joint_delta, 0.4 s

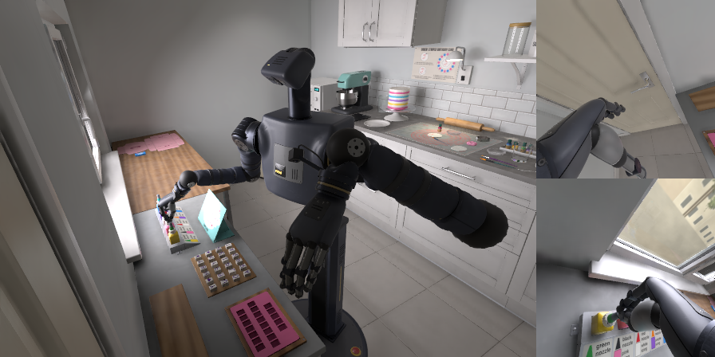R joints -32 28 36 125 13 -75 42, 314 -533 153, 4 -6 -100, 62 -78 7, 0, tips 15 43 124, 23 49 125, 5 49 124, -10 42 59, -21 41 53. L joints 71 71 -37 122 76 -97 42, 466 324 474, 0 0 -100, -100 0 0, 96, tips 15 12 123, 21 -106 124, 4 -106 125, -13 -107 122, -28 -104 102. Torso joints 802. Base. Camera 809 578 860, -64 -63 -44, -67 74 -7

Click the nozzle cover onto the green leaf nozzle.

R497495498500496505500517t500488501i501514500m501514501r500498507l500498504 L500500500500499500500500 B500500500
